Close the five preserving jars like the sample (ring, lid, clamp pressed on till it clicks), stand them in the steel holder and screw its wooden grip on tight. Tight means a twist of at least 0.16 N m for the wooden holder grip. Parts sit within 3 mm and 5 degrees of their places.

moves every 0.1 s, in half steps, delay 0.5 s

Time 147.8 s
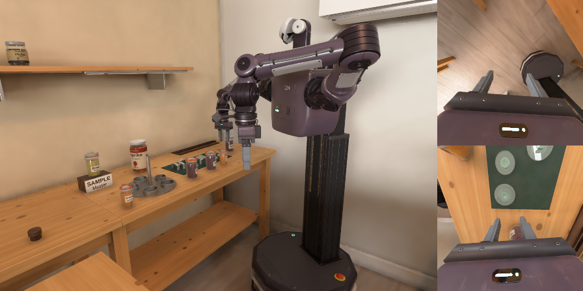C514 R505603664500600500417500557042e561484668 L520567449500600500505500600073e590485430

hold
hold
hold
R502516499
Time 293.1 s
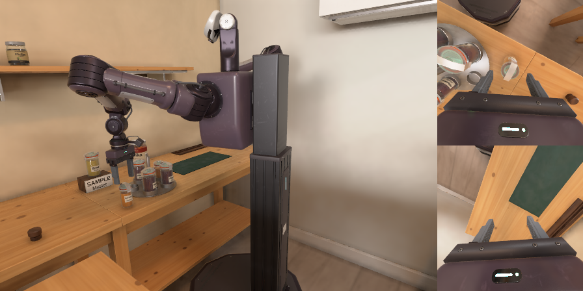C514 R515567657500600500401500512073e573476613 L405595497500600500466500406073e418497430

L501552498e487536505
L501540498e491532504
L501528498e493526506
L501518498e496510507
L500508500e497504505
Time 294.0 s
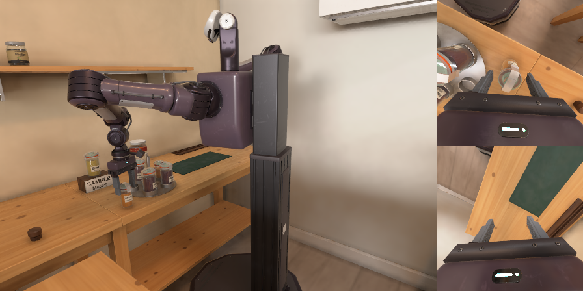C514 R515567657500600500401500512073e573476613 L405607497500600500465500406073e415506431

hold
hold
hold
hold
hold
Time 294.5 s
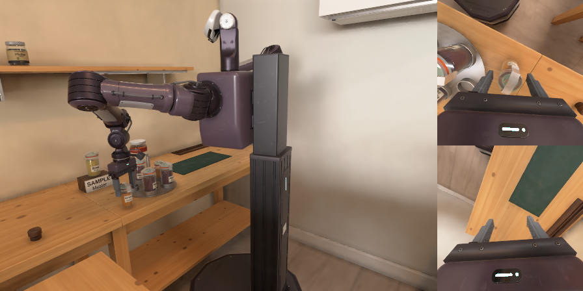C514 R515567657500600500401500512073e573476613 L405608497500600500465500406073e415506431

hold
L500476498
L499454504
L496452534
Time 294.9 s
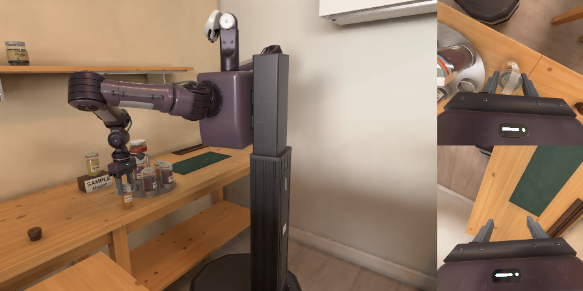C514 R515567657500600500401500512073e573476613 L405608497500600500465500406047e415506431

L491462566
L487474592
L486486604e474484605
L485492602e481488603
L487492592e489494591
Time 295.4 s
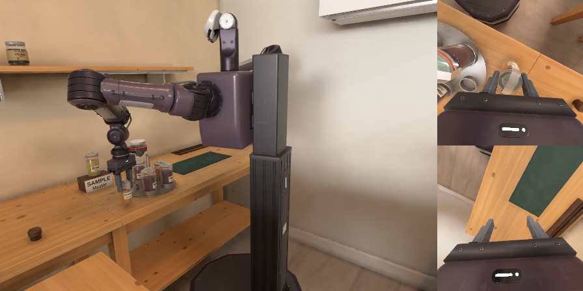C514 R515567657500600500401500512073e573476613 L405602498500600500465500406047e415503433

L489492575
L493494555
L496496528
L498496507
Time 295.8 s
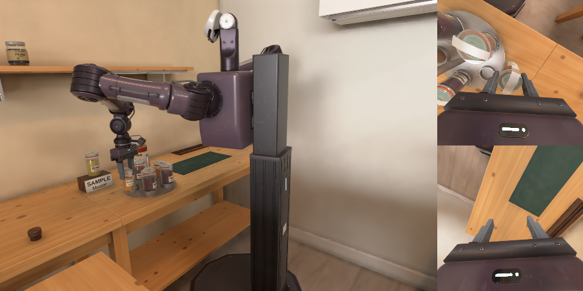C514 R515567657500600500401500512073e573476613 L401597519500600499465499406047e409500454

hold
hold
hold
hold
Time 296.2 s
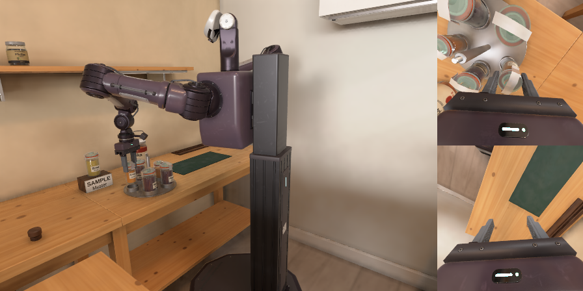C514 R516567657500600500401500512073e573476612 L399597534500600500465500406047e408500466

L501516496
L501536494
L501540494
L501530498
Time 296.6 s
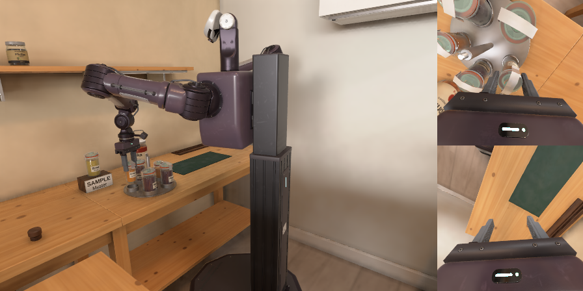C514 R515567657500600500401500512073e573476612 L399596534500600500465500406047e408500466

L503522497
L501514498
L501506498
hold
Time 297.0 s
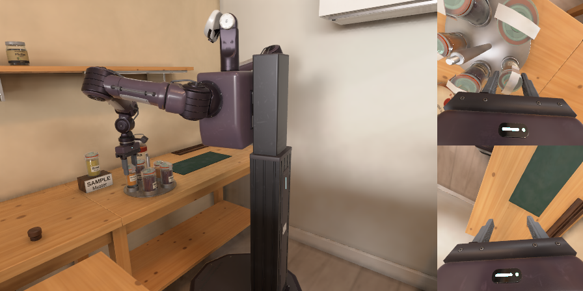C514 R515567657500600500401500512073e573476612 L399603534500600500465500406047e408503467

hold
L501500498500500498514
hold
hold
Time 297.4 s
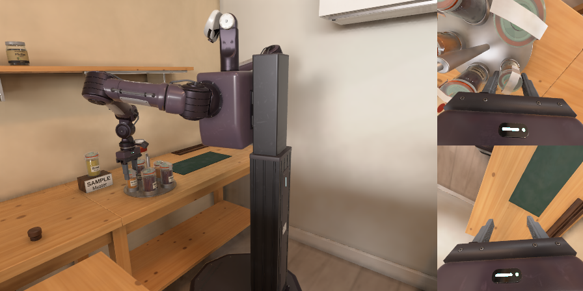C514 R516567657500600500401500512073e573476612 L399606534500600500465500406047e407505467

hold
hold
hold
hold
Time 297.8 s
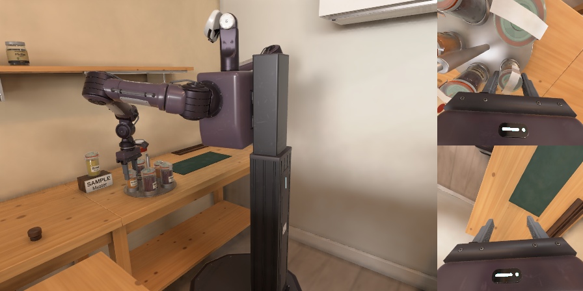C514 R516567657500600500401500512073e573476612 L399606534500600500465500406047e407505468

hold
L500486498
L500464498
L500434498
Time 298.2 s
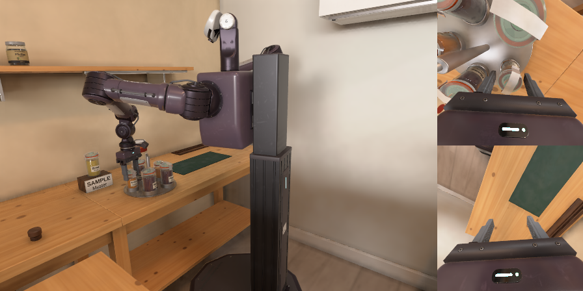C514 R515567657500600500401500512073e573476613 L399607534500600500465500406061e407505468

L501408498e511450487
L491412480
L473440447
L454476418
L445506400
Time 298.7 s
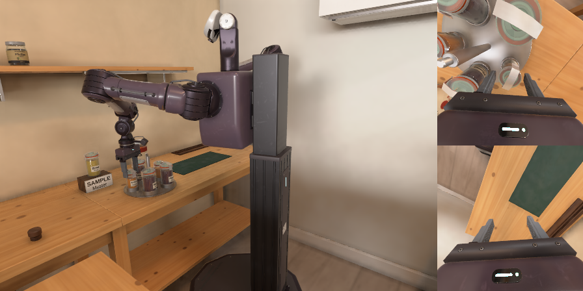C514 R515567657500600500401500512073e573476612 L399599534500600500465500406061e408502466

L441522393
L442524395e512514431
L442524395e516512437
L444524394e516514445
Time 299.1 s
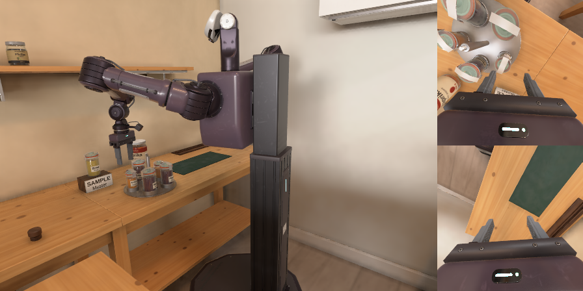C514 R516567657500600500401500512073e573476612 L393586524500600500465500406061e410495455

L442526395e515518451
L442526395e515520457
L442526395e512518466
L442524397e510520473
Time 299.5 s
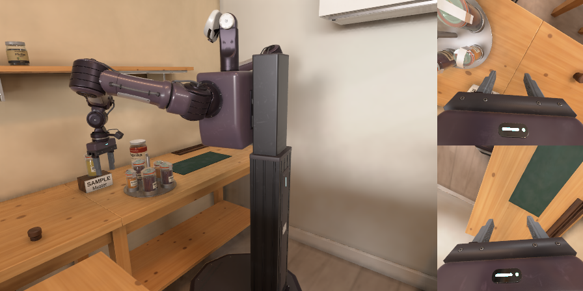C514 R515567657500600500401500512073e573476613 L380591501501600500465500406061e413498439

L442524397e506526480
L442526395
L445524398
L448522403500500502500e493522506
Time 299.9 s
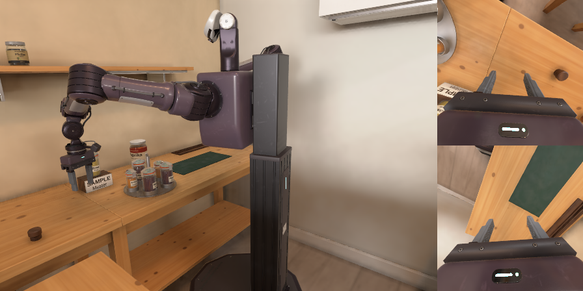C514 R515567657500600500401500512073e573476613 L367597478501600500465500406061e417502429

L457526422e490528511
L471536447e487534515
L485532473
L497516488
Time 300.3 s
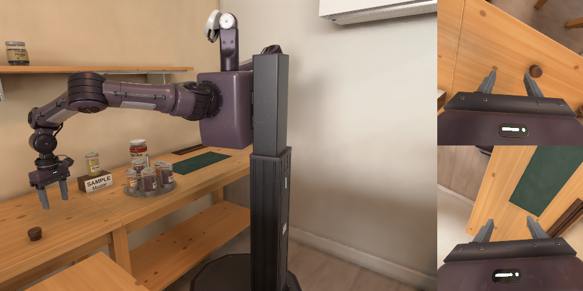C514 R515567657500600500401500512073e573476613 L355602455501600500465500406061e418507426

hold
hold
hold
hold
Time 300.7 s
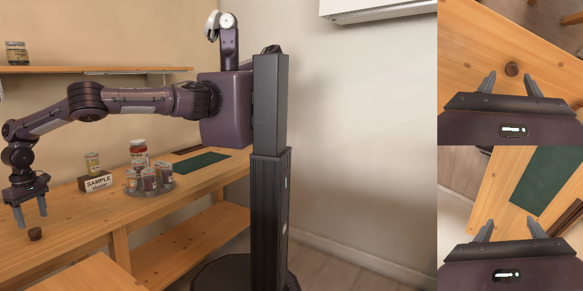C514 R515567657500600500401500512073e573476613 L348610442501600500465500406061e416513428

hold
hold
L502498501
L503498503
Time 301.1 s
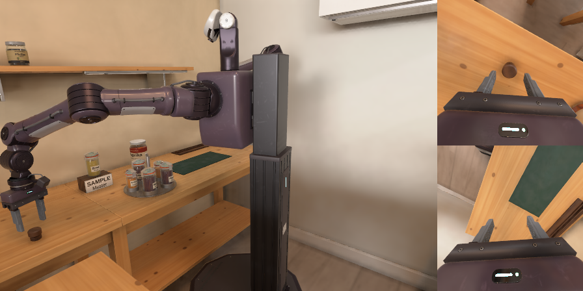C514 R515567657500600500401500512073e573476613 L348610442500600500465500406061e416513428

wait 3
L504520499
L506540499
L504542499e494530510
L502532500
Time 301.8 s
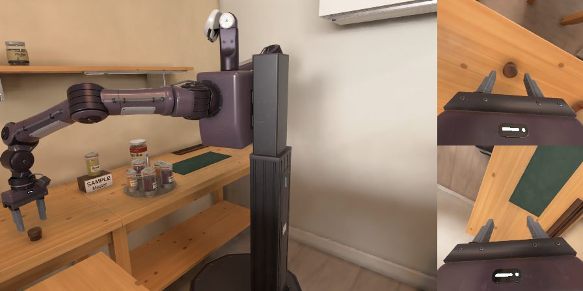C514 R515567657500600500401500512073e573476613 L348610443500600500465500406061e416513428

L504524499
L502514501
L500506502
hold
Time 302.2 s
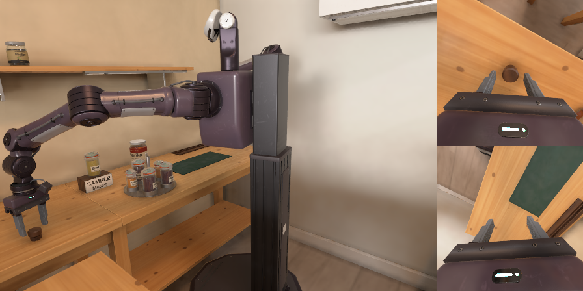C514 R515567657500600500401500512073e573476613 L348617443500600500465500406061e415517429

hold
L503500497500500500466
hold
L502498500
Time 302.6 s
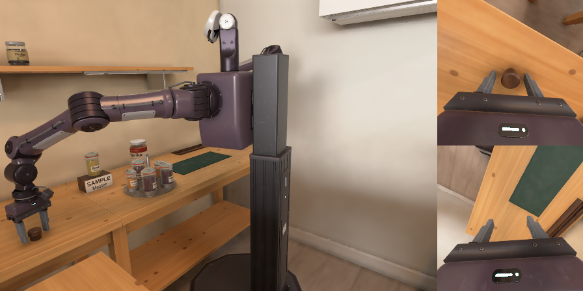C514 R515567656500600500401500512073e573476612 L348621443500600500465500406061e415519430

hold
hold
hold
hold
hold
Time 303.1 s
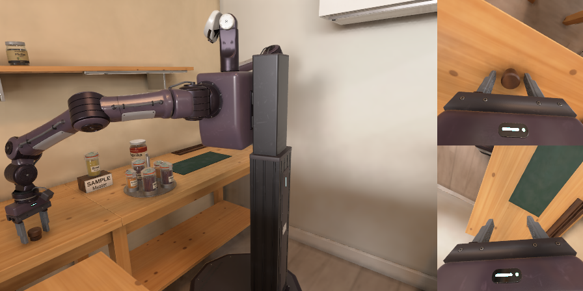C514 R515567657500600500401500512073e573476612 L348621443500600500465500406061e415519430

hold
hold
L502476500
L505452503500496500500
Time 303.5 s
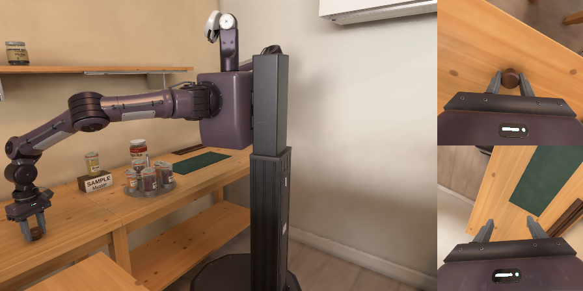C514 R515567657500600500401500512073e573476612 L348621443500600500465500406036e415519430

L523440529500478500500
L543442558500460500500
L555450577500446500500
L562458586500438500500
L563460590500436500500e500486502
L563460590501436498500e495476512
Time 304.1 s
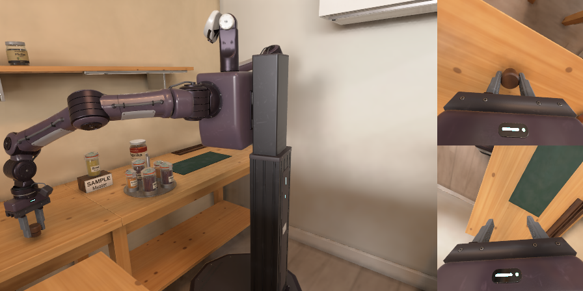C514 R515567656500600500401500512073e573476612 L349614444500600500468500405036e417516426

L563460590501436498500e490474519
L565462589500436498500e488468526
L563462590500436500500e485466532
L563462590500434500500e485462539
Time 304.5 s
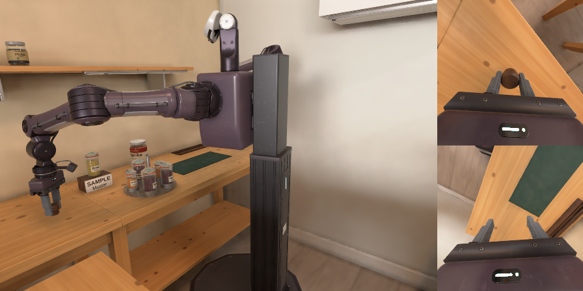C514 R515567657500600500401500512073e573476613 L361604461499600500510500400036e420513422

L563460590501434498500e483456549
L562462588501436498500e484460553
L562462588500436500500e485460559
L562462588500434500500e487458567
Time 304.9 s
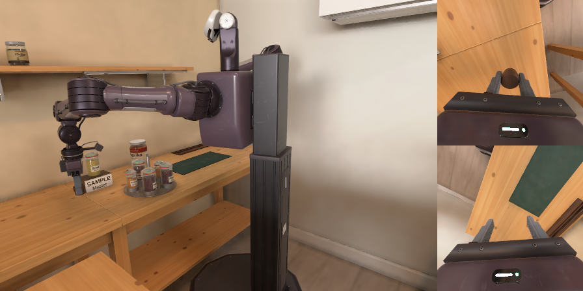C514 R515567657500600500401500512073e573476613 L374595481500600500555500416036e418507426

L562460588501434498500e492454572
L564462588501436498500e498452577
L562462588500436500500e501456582
L562460588500436500500e508456584
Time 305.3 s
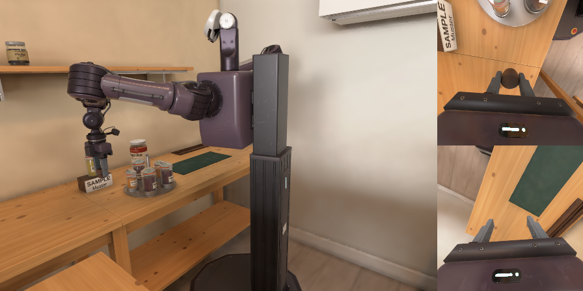C514 R515567657500600500401500512073e573476613 L387587502500600500588501452036e414498437

L559462585502438500500e511468580
L554466578502442500500e513474573
L545472561502452500500e517474562
L533478545502464500500e514482548
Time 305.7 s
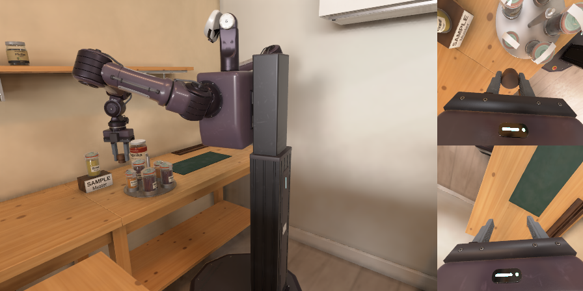C514 R515567657500600500401500512073e573476613 L401579522500600500600500499036e414487454

L518488523502482500500
L505496505500494500500
hold
hold
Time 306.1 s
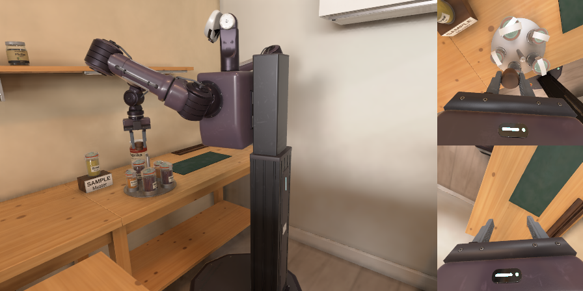C514 R516567657500600500401500512073e573476613 L413571540499600500591501542036e417480469

hold
hold
hold
L501500494
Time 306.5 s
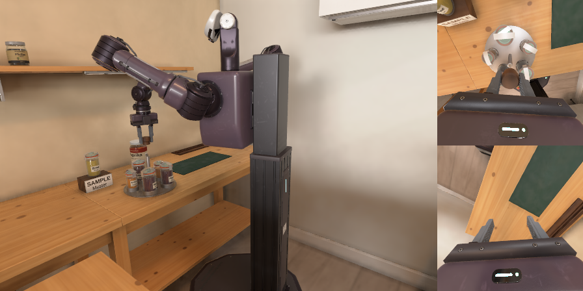C514 R515567657500600500401500512073e573476613 L416569545499600500585501553036e417479472

L499500494
hold
hold
hold
L501516498501500498500
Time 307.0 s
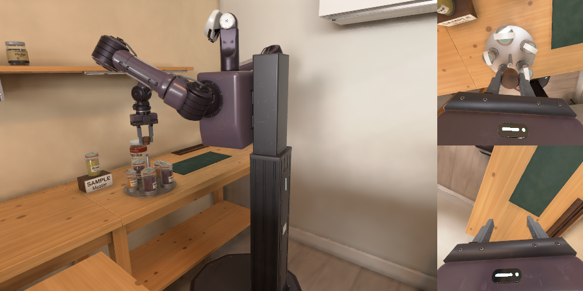C514 R516567657500600500401500512073e573476613 L416569545499600500585501553036e417479472

L500534498
L500542498
L500540498
L501534498
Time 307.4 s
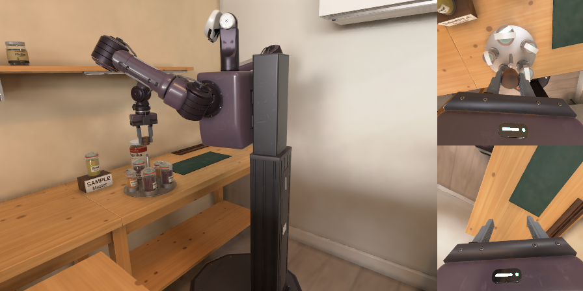C514 R516567657500600500401500512073e573476613 L416569545499600500585501553036e417479472

L501528498
L501520498
L501514496
L501506494
